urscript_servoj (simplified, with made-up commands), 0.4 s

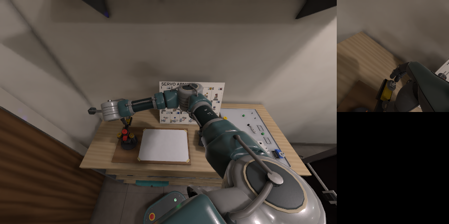R joints 74 23 -91 94 37 -93 105, 589 -21 157, 3 1 -100, 86 -51 2, 54, tips 15 13 125, 23 82 125, 6 81 125, -10 41 62, -21 39 56. Torso joints 778. Base. Head -29 50. Camera 122 -40 695, 56 -31 -77, -49 -87 0
servoj([1.2870, 0.3965, -1.5797, 1.6447, 0.6500, -1.6155, 1.8260])
rq_move(112)
set_thumb([0.015, 0.013, 0.125])
set_index([0.023, 0.082, 0.125])
set_middle([0.006, 0.081, 0.125])
set_ring([-0.010, 0.041, 0.062])
set_little([-0.021, 0.039, 0.056])
set_torso([0.778])
set_base([0.000, 0.000, 0.0000])
set_head([-0.5070, 0.8714])

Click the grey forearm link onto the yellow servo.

servoj([1.3543, 0.4091, -1.5441, 1.6871, 0.7160, -1.6746, 1.8017])
set_thumb([0.015, 0.012, 0.125])
set_ring([-0.010, 0.041, 0.064])
set_little([-0.021, 0.040, 0.059])
set_head([-0.5058, 0.8721])
